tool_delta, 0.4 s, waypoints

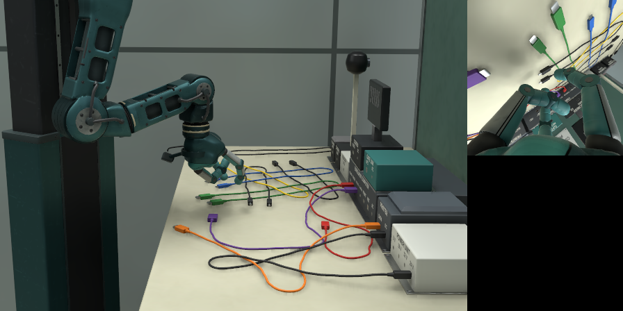R -13 416 1496, 46 77 45, 54 -64 55, 38, tips 0 29 106, 23 13 152, -23 13 152. Base. Camera 480, 0 23 97, 100 -1 0

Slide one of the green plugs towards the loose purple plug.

R541480512500480524501t500500499i500500500m500500500 B500500500
